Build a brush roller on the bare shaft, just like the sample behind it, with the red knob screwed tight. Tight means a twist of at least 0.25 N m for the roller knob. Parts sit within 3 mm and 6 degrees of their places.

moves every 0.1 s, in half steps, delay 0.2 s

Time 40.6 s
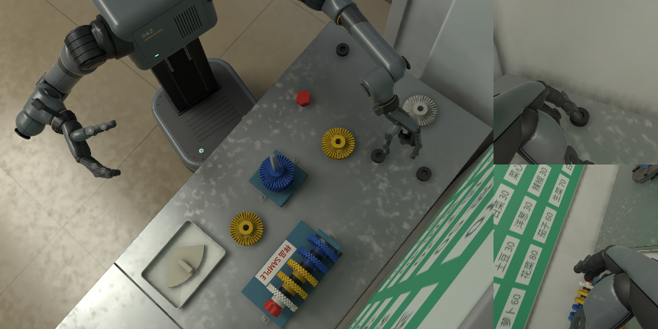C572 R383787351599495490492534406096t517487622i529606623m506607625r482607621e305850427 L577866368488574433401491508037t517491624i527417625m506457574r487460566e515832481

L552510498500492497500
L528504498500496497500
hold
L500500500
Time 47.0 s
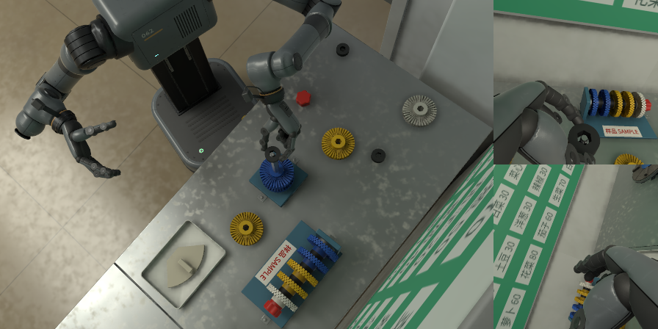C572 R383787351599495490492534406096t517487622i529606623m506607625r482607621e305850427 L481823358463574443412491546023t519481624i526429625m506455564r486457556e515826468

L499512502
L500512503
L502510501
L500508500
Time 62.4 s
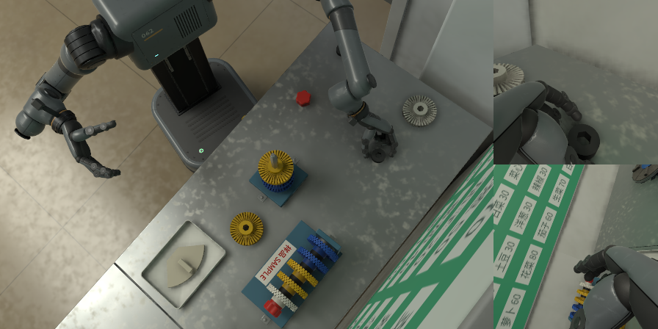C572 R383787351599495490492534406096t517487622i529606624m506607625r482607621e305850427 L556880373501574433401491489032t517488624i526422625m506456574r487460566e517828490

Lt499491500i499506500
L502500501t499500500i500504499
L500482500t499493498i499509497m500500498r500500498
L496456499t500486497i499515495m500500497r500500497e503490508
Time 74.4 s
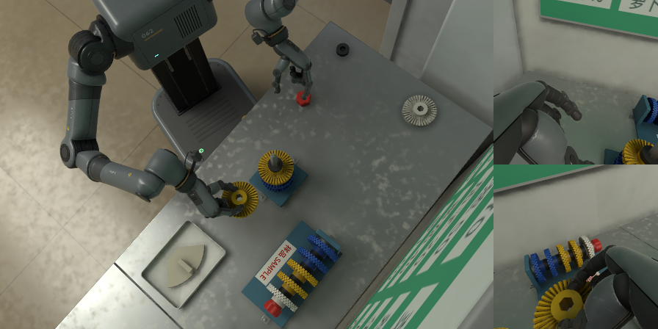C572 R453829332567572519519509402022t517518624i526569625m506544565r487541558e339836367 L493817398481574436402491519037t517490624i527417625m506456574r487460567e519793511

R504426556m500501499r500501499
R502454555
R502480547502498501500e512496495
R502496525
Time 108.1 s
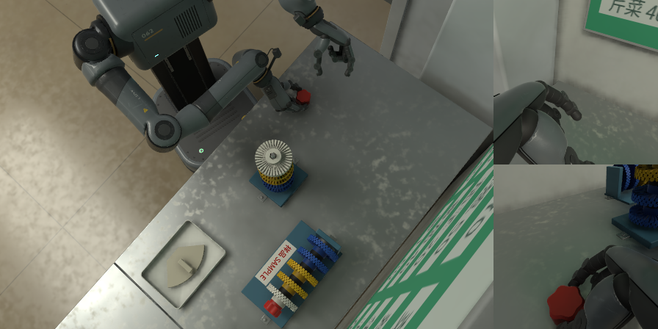C572 R498879418564575518517509402027t517515624i526573625m506544573r487540565e406818372 L522815411494571430400491498037t517490623i527417625m506456575r487460567e491752528

Rt502522496i498479495m500500497r500500497
Rt503522496m500500497
Rm500500497r500500497
R500496500m500500497
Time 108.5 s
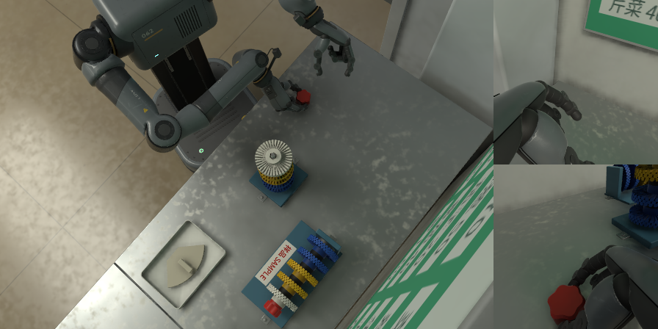C572 R498879418564575518517509402026t515516623i526573625m506544569r487540561e406818372 L521815411494571430400491498037t517490623i527417625m506456575r487460567e491752528

R500480500i498479494m500500497r500501497e508474497
R500458500e514450493
R498430499t505522496m500500497r500501498e515430492
R497408497e508416485
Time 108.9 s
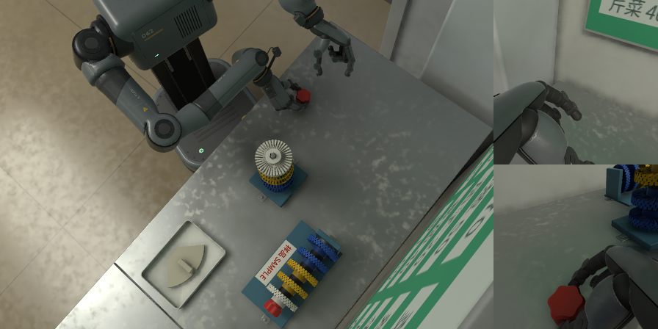C572 R498874418564575518517509402026t515516623i526573625m506544566r487541558e407813371 L522815411495571430400491498037t517490623i527417625m506456575r487460567e491752528

R497398492
R495396482m500501499r500501499
R492400469500498500500
R487406457
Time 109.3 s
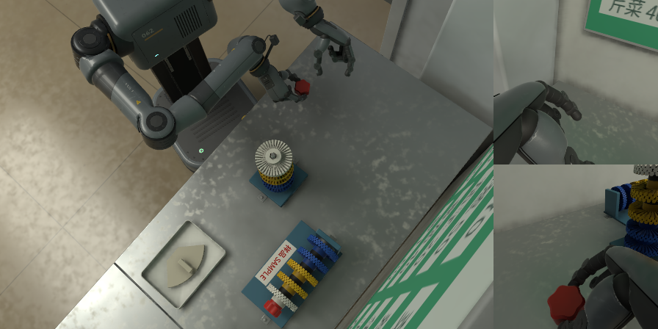C572 R497851415564575518517509402026t516516623i526573625m506544563r487542557e407797367 L522815411494571430400491499037t517490623i527417625m506456575r487460567e491752528

R482414447
R480418440
R480420435498498499500
R480422432
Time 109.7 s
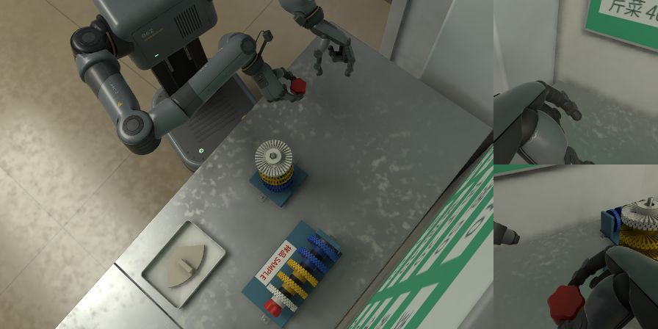C572 R493834405564575518517509402026t516516623i526573625m506545563r486542556e396787361 L522815411494571430400491499037t517490623i527417625m506456575r487460567e491752528

R477426432
R478426431e438492480
R476436424e432500480
R474452414e429502483
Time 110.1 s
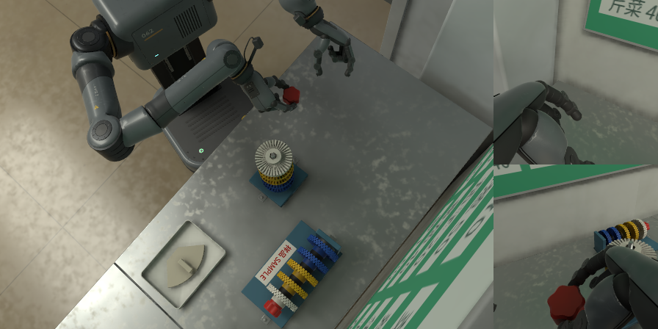C572 R489817391564575518518508402026t516516623i526573625m506545563r486542556e381781355 L521815411494571430400491499037t517490623i527417625m506456575r487460567e491752528

R471470406e424502487
R468492403500498500500
R469510404t506522496
R473522410
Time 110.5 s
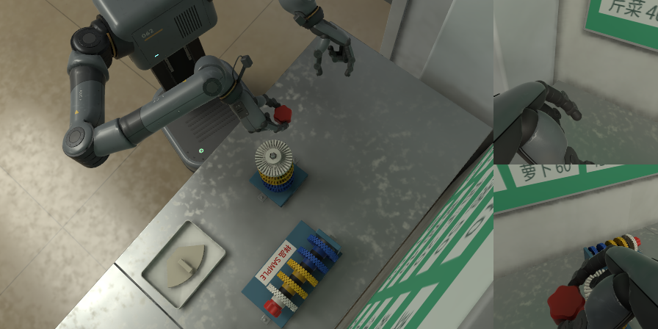C572 R481811368563575519519509402026t516516623i526573625m506545563r486542556e365782352 L521815411494571430400491499037t517490623i527417625m506456575r487460567e491752528

R478522428498500499500
R484516449
R491508474
hold
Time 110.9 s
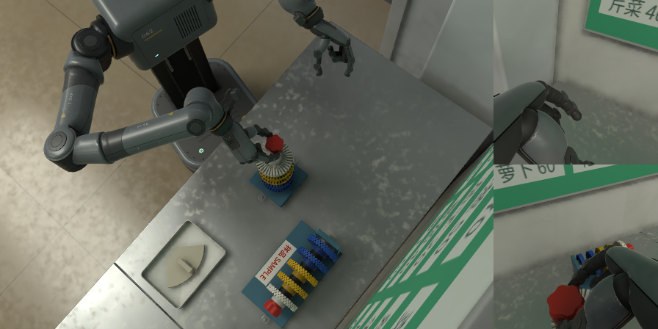C572 R477815354563575519519508402026t518516624i526573625m506545563r486542556e355785352 L521815411494571430400491499037t517490623i527417625m506456575r487460567e491752528

hold
hold
hold
hold
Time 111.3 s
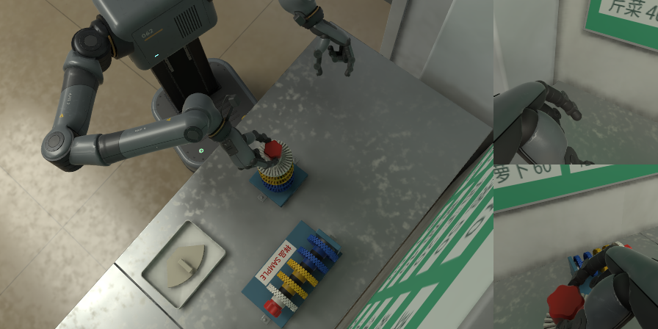C572 R477816354563575519519508402026t518516624i526573625m506545563r486542556e354786352 L521815411494571430400491498037t517490623i527417625m506456575r487460567e491752528

R497500500
R496504499t502522496
R493506496
R494508498
R496510499
R500512500
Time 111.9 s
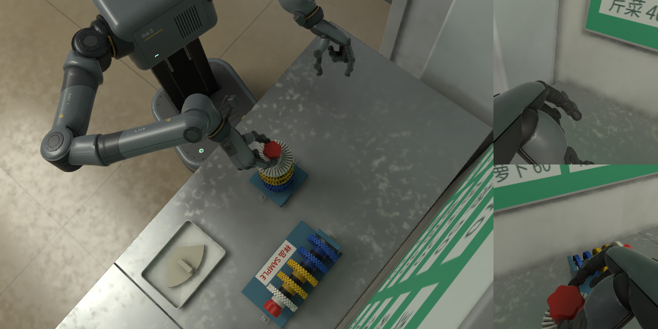C572 R476817354563575519519508402026t516516623i526573625m506545563r486542556e353786352 L522815411494571430400491498037t517490623i527417625m506456575r487460567e491752528

R500512500
R500512500
R500498500
hold
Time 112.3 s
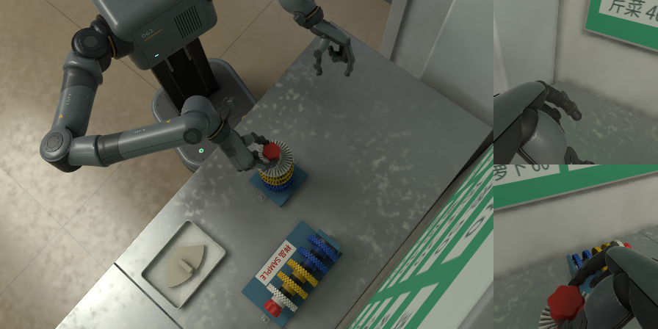C572 R475818353564575519519508402026t516516624i526572625m506545563r486542556e353787352 L521814411495571430400491499037t517490623i527417625m506456575r487460567e491752528

hold
Rt505522496
hold
hold
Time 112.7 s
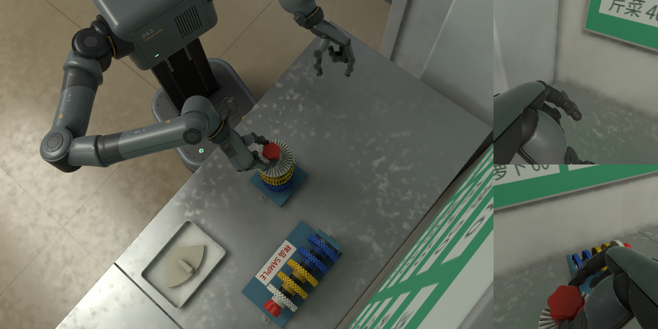C572 R476818353563575519519508402026t516516623i526572625m506545563r486542556e353787352 L522815411494571430400491498037t517490623i527417625m506456575r487460567e491752528

R500502500
R500504500
R500506500
R500508500
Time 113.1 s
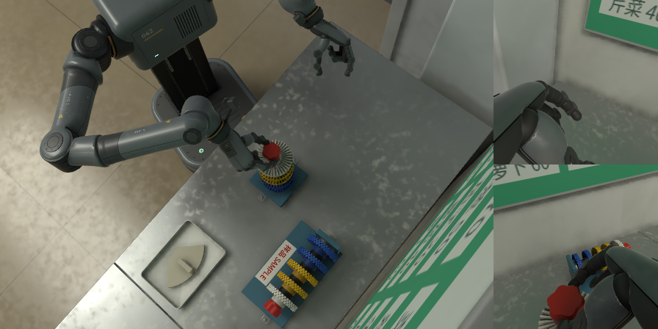C572 R476818353563575519519508402026t517516624i526572625m506545563r486542556e353787352 L522815411494571430400491498037t517490623i527417625m506456575r487460567e491752528

R500508500
R499506502
R497506500
R497508500
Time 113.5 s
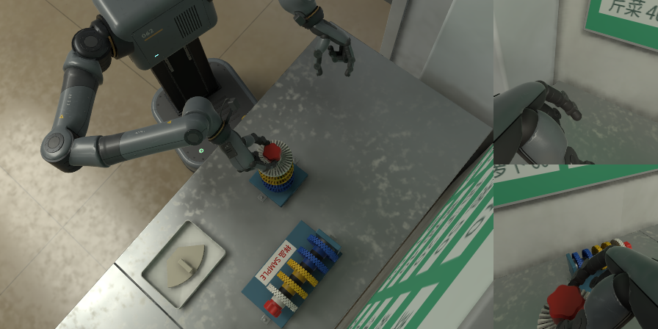C572 R476820354563575519519508402026t518516624i526573625m506545563r486542556e353787352 L522815411494571430400491498037t517490623i527417625m506456575r487460567e491752528

hold
hold
hold
R497504500
